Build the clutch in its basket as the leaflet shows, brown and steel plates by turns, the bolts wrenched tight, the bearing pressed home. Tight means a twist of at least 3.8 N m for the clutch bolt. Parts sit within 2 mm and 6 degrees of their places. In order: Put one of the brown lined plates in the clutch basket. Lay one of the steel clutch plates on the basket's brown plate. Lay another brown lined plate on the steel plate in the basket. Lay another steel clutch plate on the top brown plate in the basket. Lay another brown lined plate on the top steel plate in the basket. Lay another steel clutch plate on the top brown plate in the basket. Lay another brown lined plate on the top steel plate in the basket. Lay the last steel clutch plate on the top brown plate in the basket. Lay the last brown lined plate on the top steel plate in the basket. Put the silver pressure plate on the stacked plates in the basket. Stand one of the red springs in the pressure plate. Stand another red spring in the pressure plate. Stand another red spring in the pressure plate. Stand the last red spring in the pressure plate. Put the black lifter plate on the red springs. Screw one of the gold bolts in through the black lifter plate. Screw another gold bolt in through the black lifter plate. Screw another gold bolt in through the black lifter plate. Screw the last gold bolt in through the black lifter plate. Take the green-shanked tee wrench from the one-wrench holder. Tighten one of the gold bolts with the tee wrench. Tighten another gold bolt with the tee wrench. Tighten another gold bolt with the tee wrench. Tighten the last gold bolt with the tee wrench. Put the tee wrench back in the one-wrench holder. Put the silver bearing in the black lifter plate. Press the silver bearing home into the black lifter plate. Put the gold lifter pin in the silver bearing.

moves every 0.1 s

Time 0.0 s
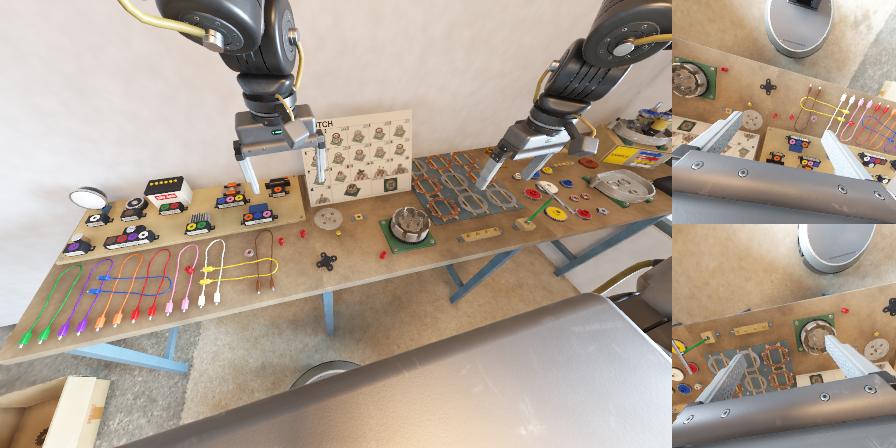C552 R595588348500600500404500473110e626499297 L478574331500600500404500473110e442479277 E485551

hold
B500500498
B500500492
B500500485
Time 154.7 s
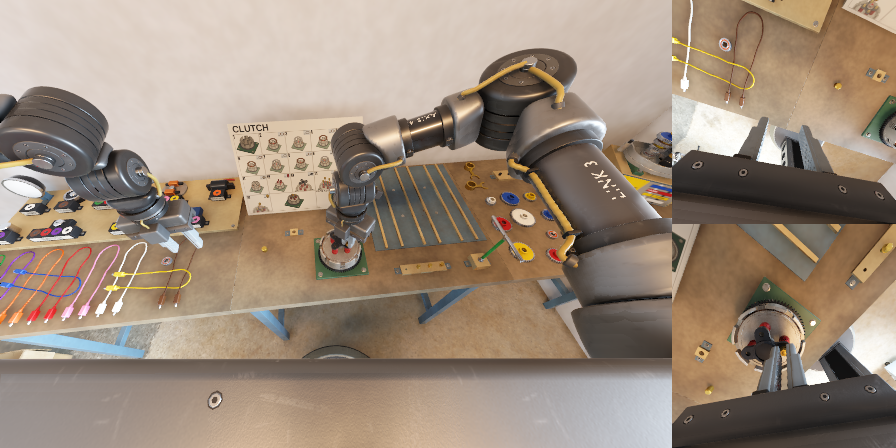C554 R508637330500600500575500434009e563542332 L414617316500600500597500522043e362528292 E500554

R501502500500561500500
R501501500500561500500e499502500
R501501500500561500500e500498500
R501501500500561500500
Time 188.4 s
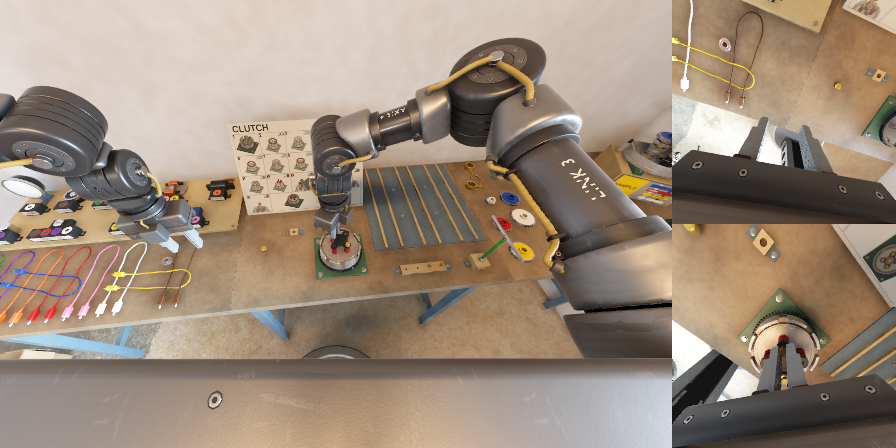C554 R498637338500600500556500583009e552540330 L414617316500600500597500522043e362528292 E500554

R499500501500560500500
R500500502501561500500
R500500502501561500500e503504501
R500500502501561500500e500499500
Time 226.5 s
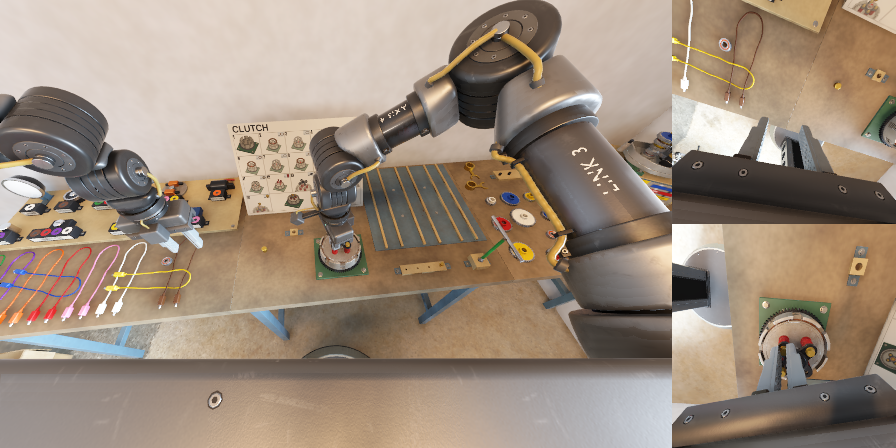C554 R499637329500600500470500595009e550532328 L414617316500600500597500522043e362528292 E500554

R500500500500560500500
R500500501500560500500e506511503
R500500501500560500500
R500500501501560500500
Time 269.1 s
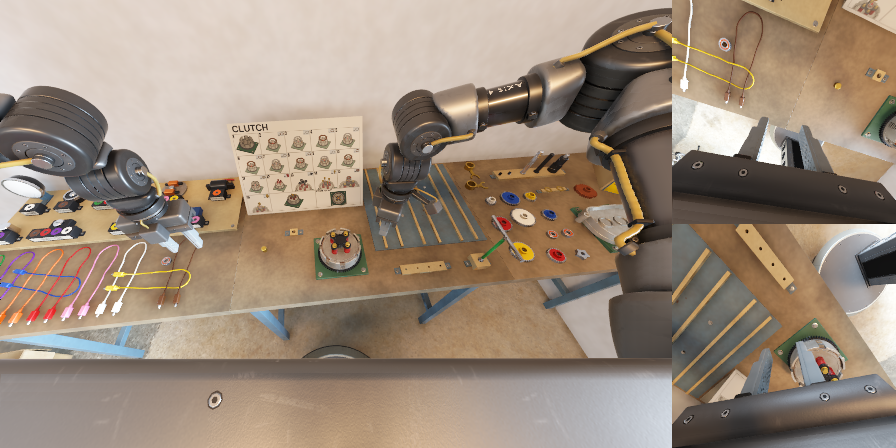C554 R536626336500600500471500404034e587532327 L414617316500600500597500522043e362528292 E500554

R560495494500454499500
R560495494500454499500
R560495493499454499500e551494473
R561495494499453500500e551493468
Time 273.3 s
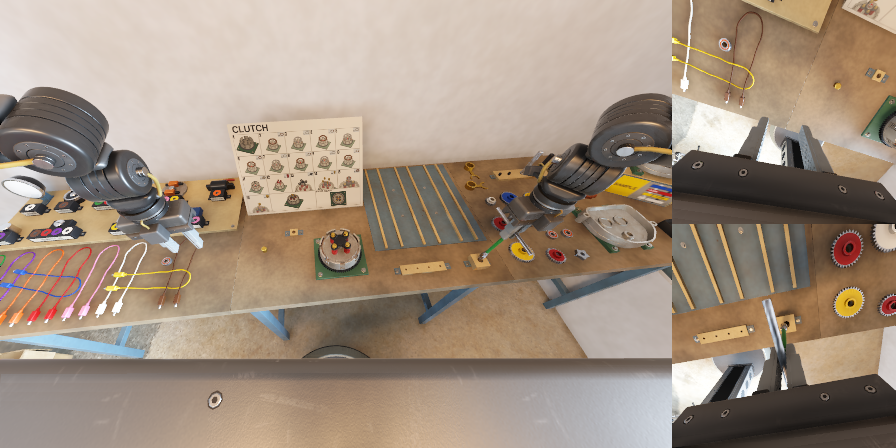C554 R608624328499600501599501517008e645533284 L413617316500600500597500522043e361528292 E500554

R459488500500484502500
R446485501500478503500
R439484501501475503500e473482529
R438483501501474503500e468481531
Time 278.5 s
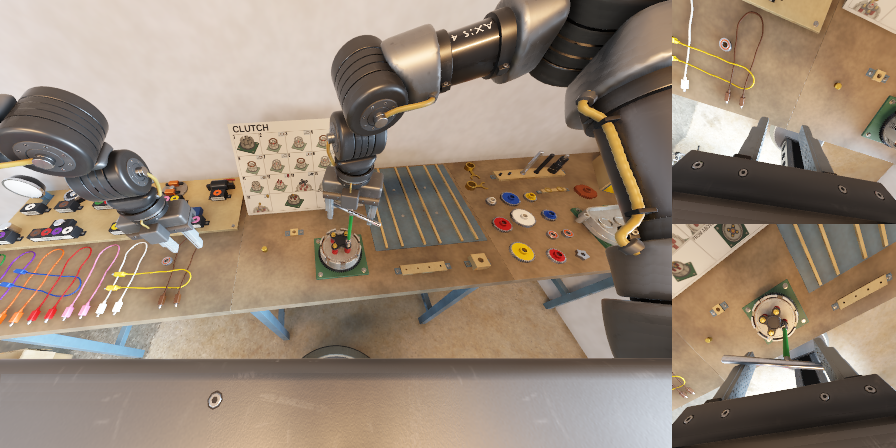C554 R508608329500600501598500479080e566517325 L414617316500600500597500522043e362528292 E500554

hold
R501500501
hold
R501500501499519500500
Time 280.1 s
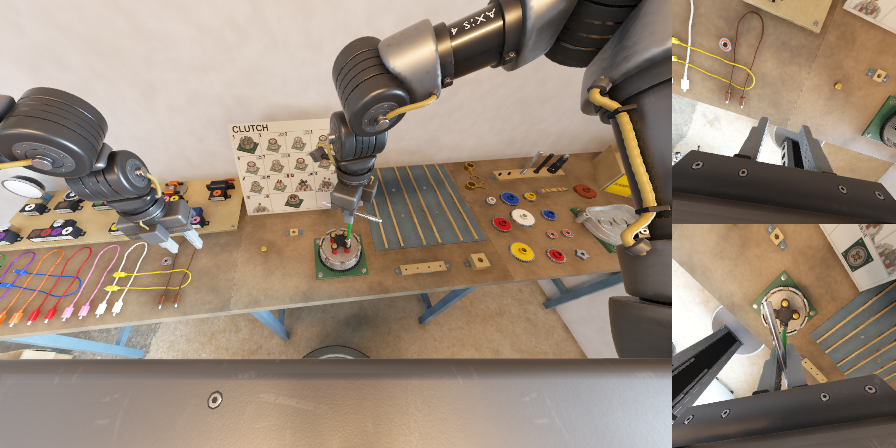C554 R508608329500600500538500592008e564511322 L413617316500600500597500522043e362528292 E500554

hold
R500498500
R500495500
R500492500
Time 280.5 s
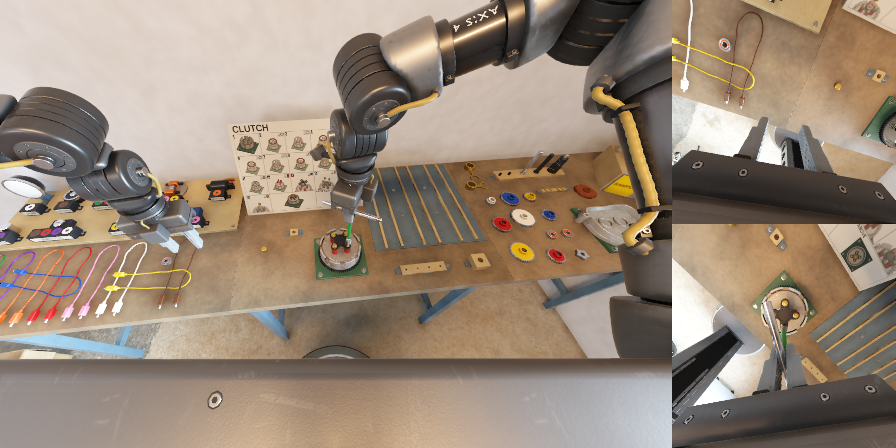C554 R508607330500600500539500592008e564510322 L414617316500600500597500522043e362528292 E500554

R500491500
R500492500
hold
hold
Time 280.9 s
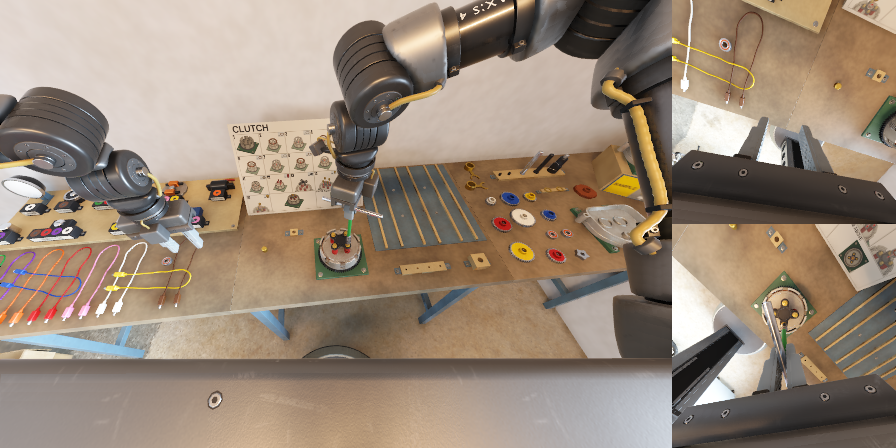C554 R508604330500600500539500592008e564509321 L414617316500600500597500522043e362528292 E500554

hold
R496500505502500504500
R491500511504500509500
R489501514504500511500
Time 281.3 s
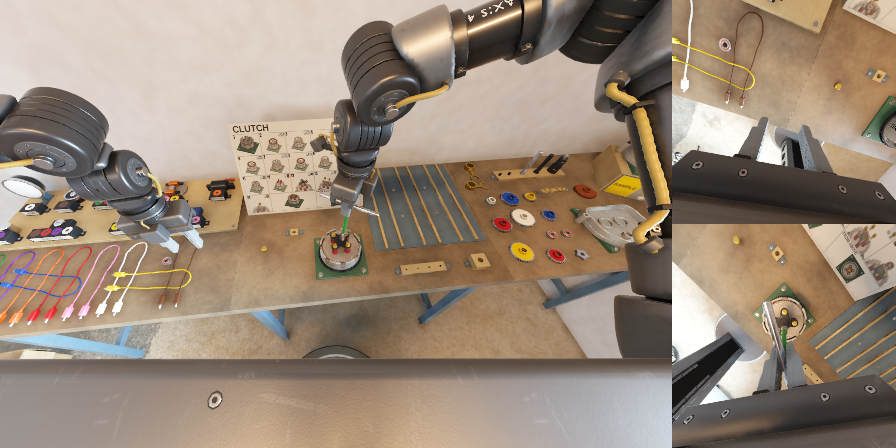C554 R506604333492600504539500592008e567510322 L414617316500600500597500522043e362528292 E500554

R490501513504500510500
R494500508503500506500
hold
hold
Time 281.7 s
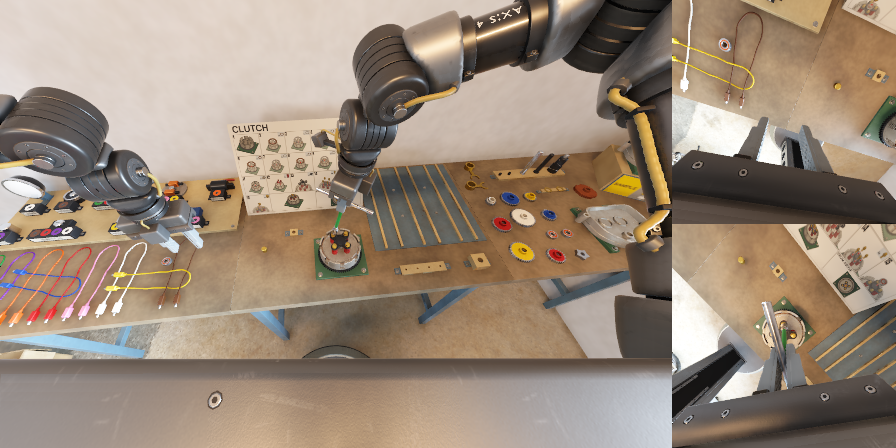C554 R503605336484599507539500592008e571512323 L414617316500600500597500522043e362528292 E500554

hold
R500502500
R500504500
R500505500
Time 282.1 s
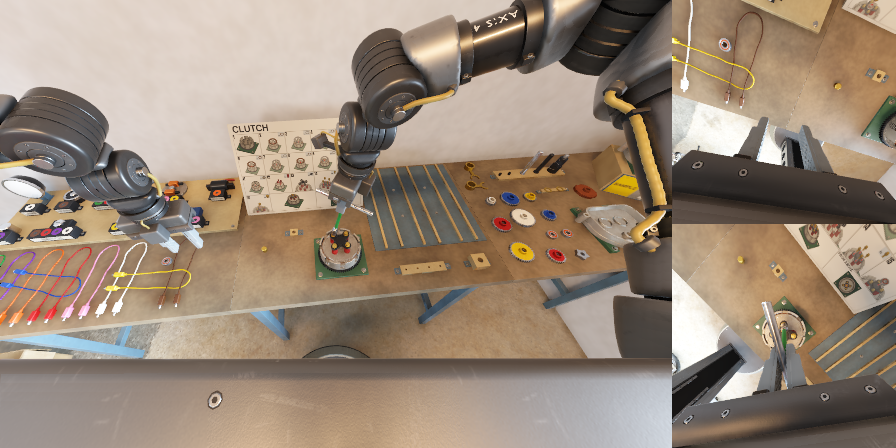C554 R503606336484599507539500592008e570513323 L413617316500600500597500522043e362528292 E500554

R500504500
R497503500
R493502502499500499500
R489502505498500495500
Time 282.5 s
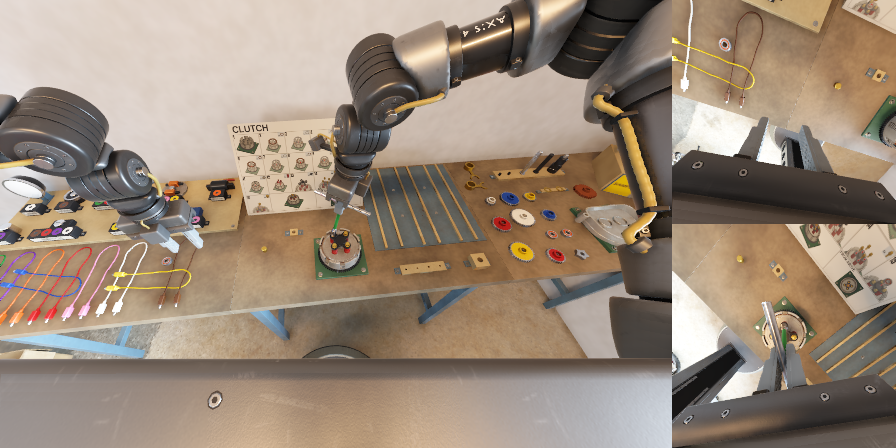C554 R501607336487599506539500592008e568514324 L413617316500600500597500522043e361528292 E500554

R486500506496500491500
R488500505496500490500
R491502502498500492500
R496501501499500496500
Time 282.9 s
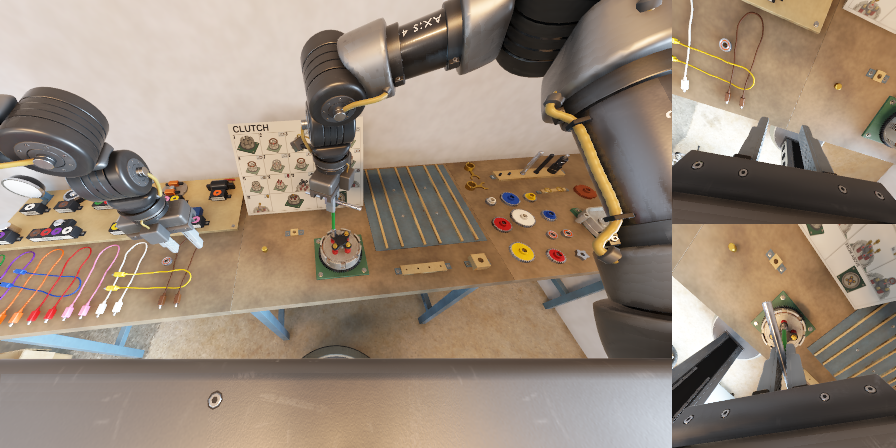C554 R498608338502600500539499592008e553513323 L414617316500600500597500522043e362528292 E500554

Re497497498
hold
hold
R500501500500503500540
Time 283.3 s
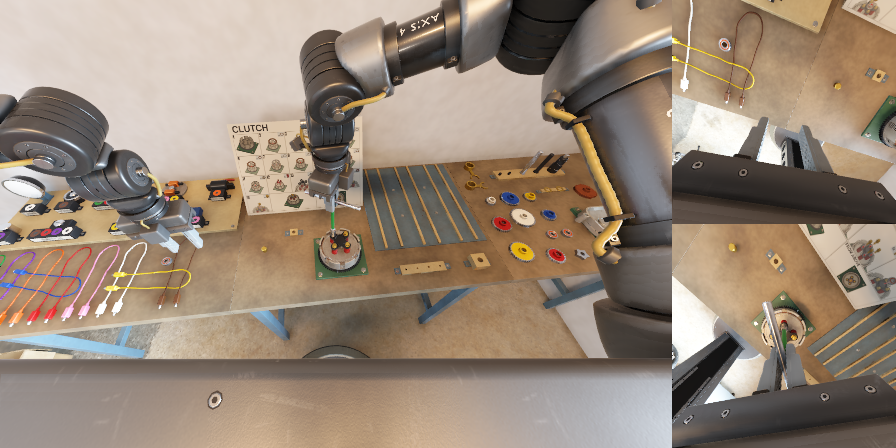C554 R497608338500600500539500592008e552513322 L413617316500600500597500522043e362528292 E500554

R500501500500507500540
R500501499500515500540
R502500499500525500540
R502499500500535501540
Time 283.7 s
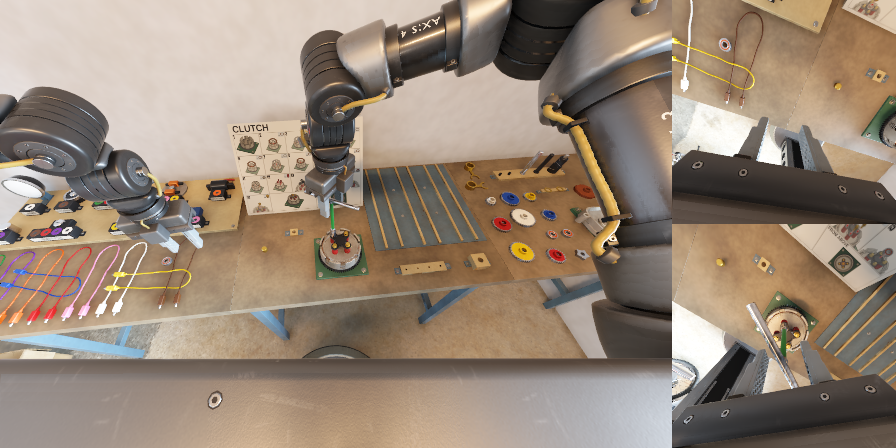C554 R498608338500600500564500577052e553514323 L414617316500600500597500522043e362528292 E500554

R502499500501542501535
R501499499500546500500
R500499499500546500500
R500500500500540500500
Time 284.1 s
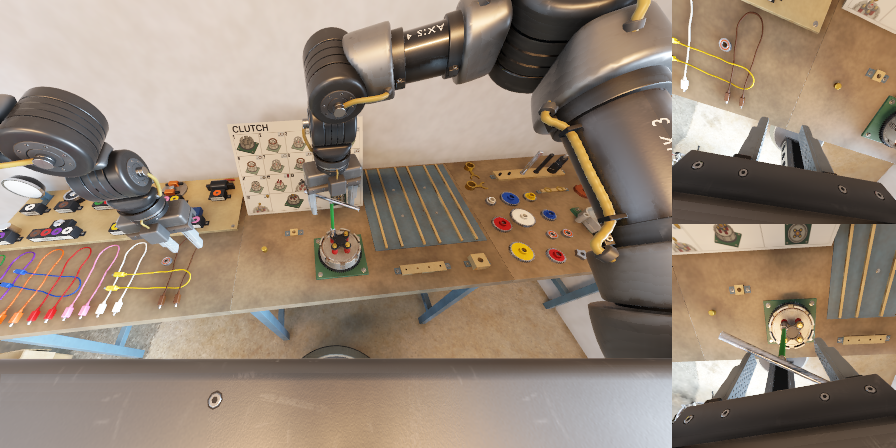C554 R498608338500600500598500522080e555518325 L414617316500600500597500522043e362528292 E500554

R500500500500535500500e499498499
R500500500500532500500e497493497
R500500500500531500500
R500500500500531500500
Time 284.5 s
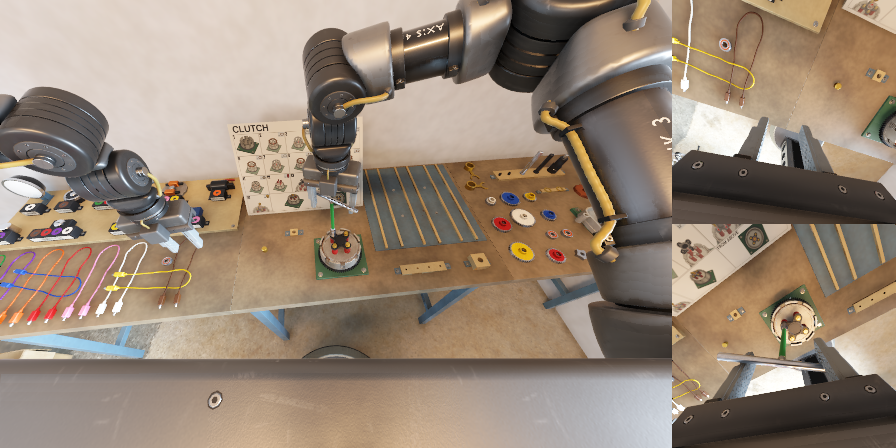C554 R498608338500600500597500474080e555518325 L414617316500600500597500522043e362528292 E500554

R501500500500531500500e499498499
R501500500500531500500e498494497
R500500500500529500500
R500499499500519500500
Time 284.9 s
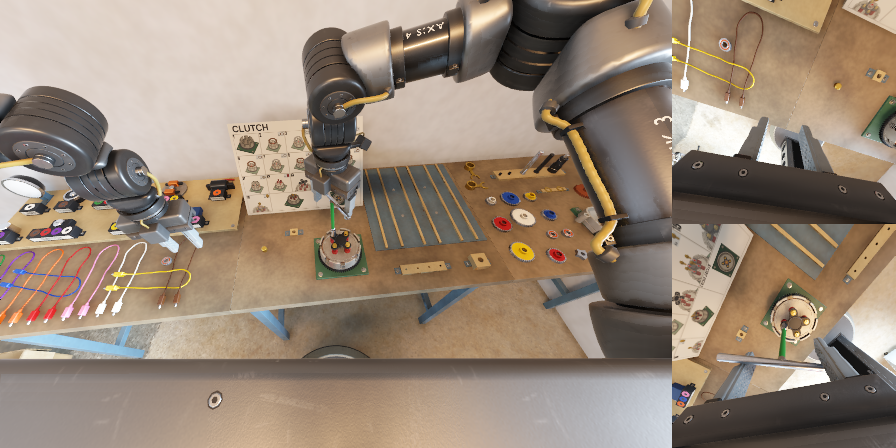C554 R498608338500600500579500438080e555517325 L414617316500600500597500522043e362528292 E500554

hold
R501500501
hold
hold
hold
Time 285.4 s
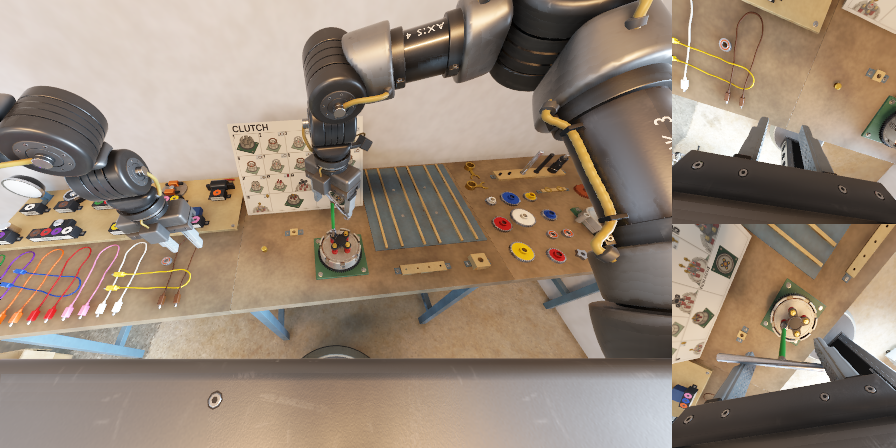C554 R498607338500600500579500439080e555518325 L414617316500600500597500522043e362528292 E500554

R500500500500519500500
R500500500500531500500e499502501
R501500501500536500500e498497499
R501500501500535500500
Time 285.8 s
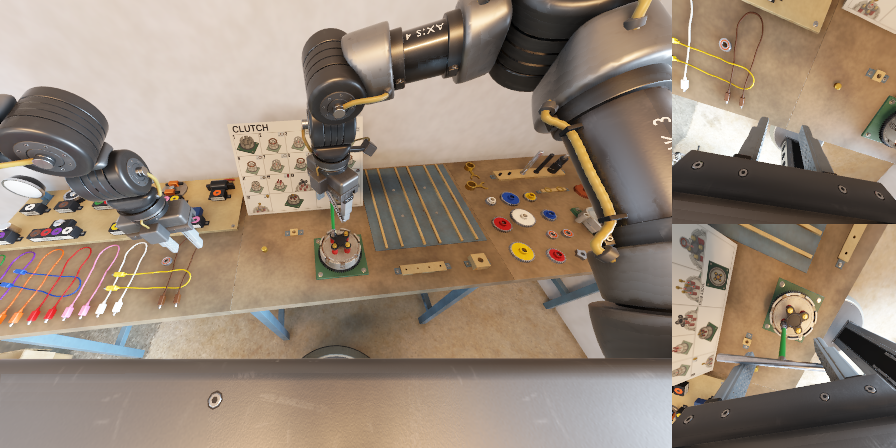C554 R498608337500600500562500422080e555517324 L414617316500600500597500522043e362528292 E500554

R501500501500528500500
R502500501500521499500
hold
hold
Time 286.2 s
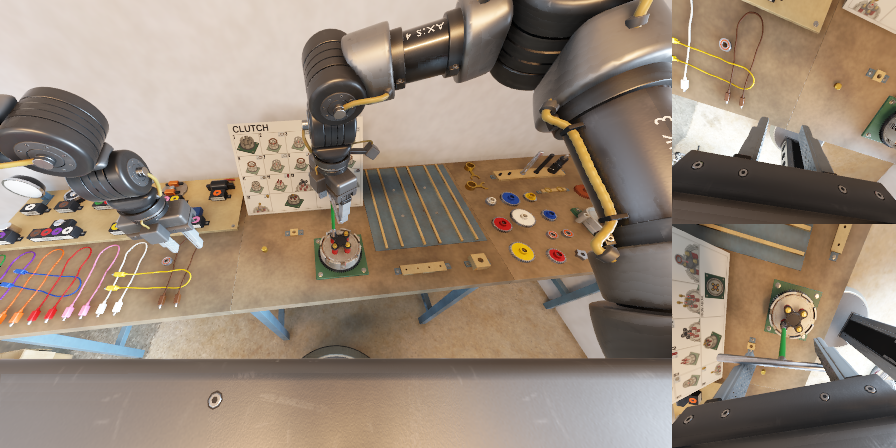C554 R498608337500600501555501417080e555517324 L414617316500600500597500522043e362528292 E500554

hold
R501500501499519500500
R501500501499506500500e499498499
R500500501499483500500
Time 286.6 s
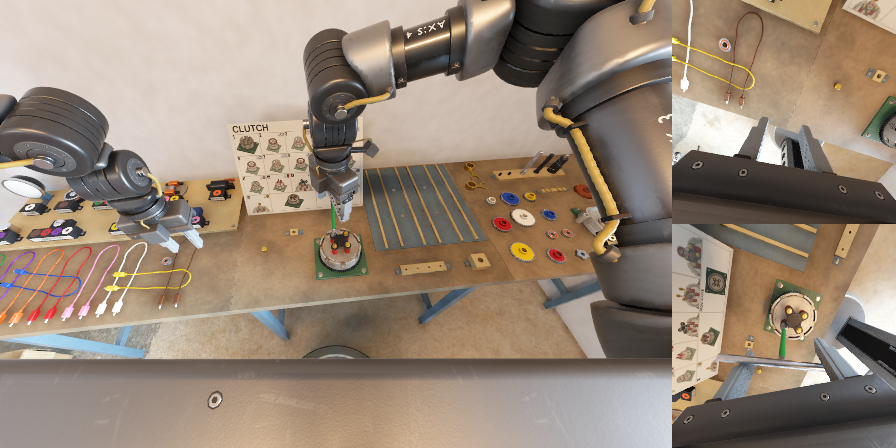C554 R498608338500600500565500424080e555516324 L414617316500600500597500522043e362528292 E500554

R500500500500465499470
R499500499500454500500
R498499499500448500460e495488494 L500500499
R499499500500445500462
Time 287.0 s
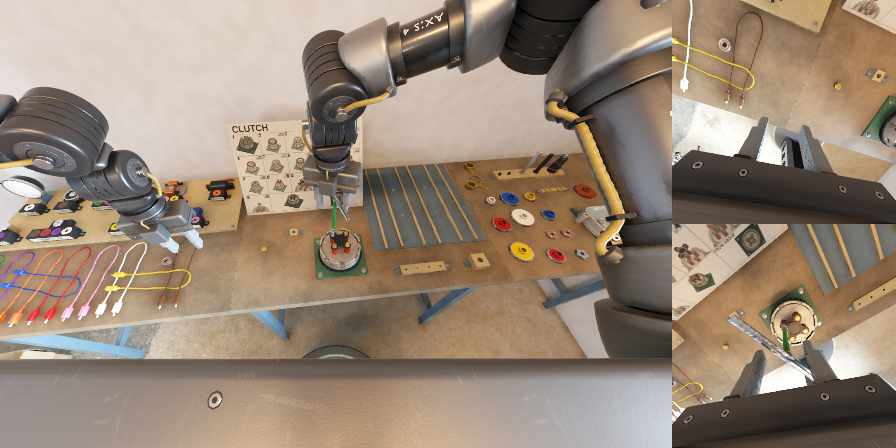C554 R498608338500600500599500487045e553513322 L414617316500600500597500522043e362528292 E500554

R500499499500450500463
R500500499500459500500
R500500500500473500477
R500500500500489500500
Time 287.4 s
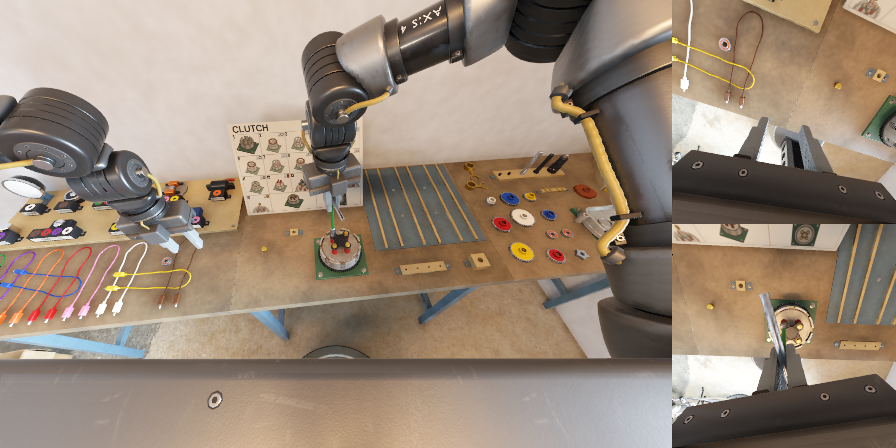C554 R498608338500600500592500538008e551509320 L414617316500600500597500522043e362528292 E500554

hold
hold
R501498500
R501496500
R500493500
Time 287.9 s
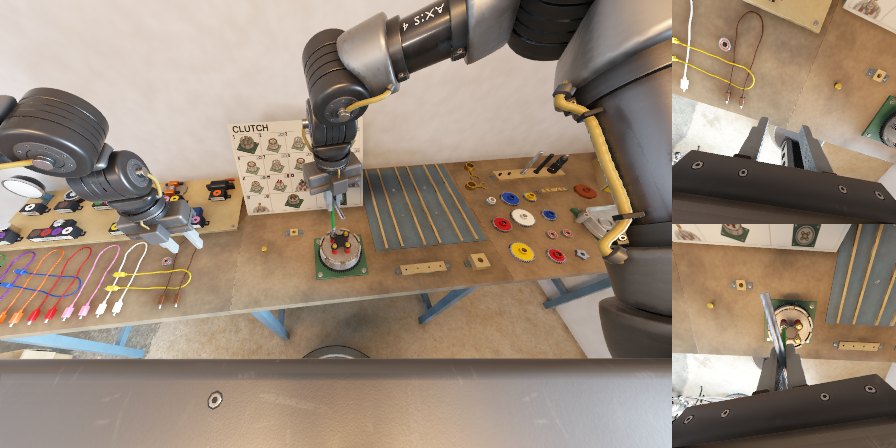C554 R498607338500600500592500538008e552509320 L414617316500600500597500522043e362528292 E500554

R500491500 L500499500
R500492500e501492496
R500495500
hold
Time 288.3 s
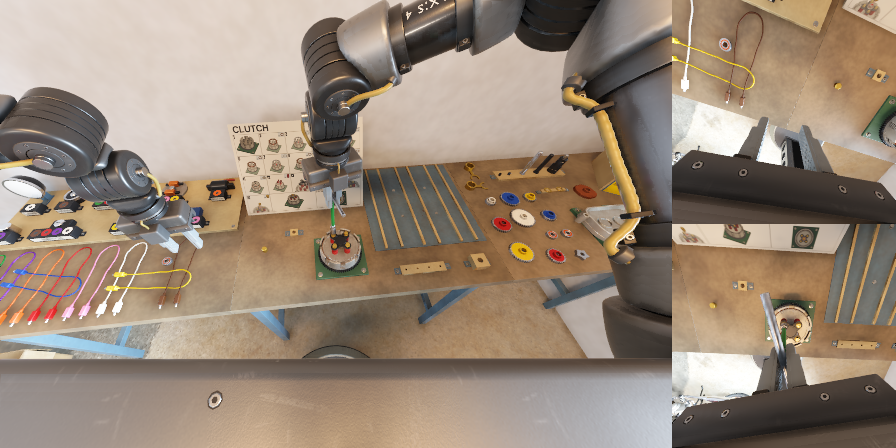C554 R498604338500600500592500538008e551507319 L413617316500600500597500522043e362528292 E500554

hold
hold
R502500494502500501500
R503500487504500502500
R504500481506500503500
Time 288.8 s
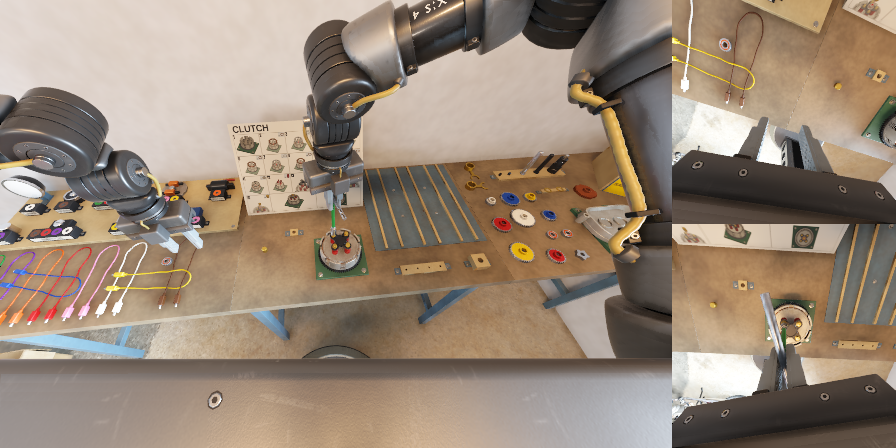C554 R499605335499600503593500538008e554506319 L414617316500600500597500522043e362528292 E500554

R505500478507500504500
R506501477507500504500
R506501478507499503500
R505501481506500502500
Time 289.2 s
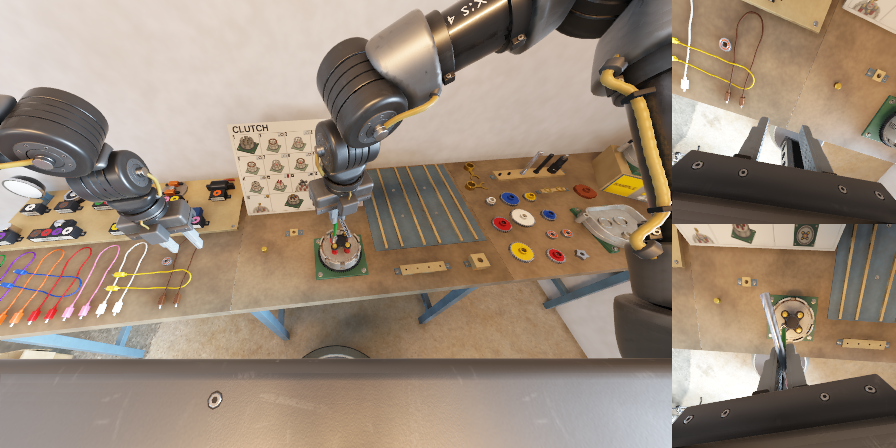C554 R501605326494599514592501538008e558503318 L413617316500600500597500522043e362528292 E500554

R503500485505500502500 L500500500
R502499491
hold
R500500500500500500500
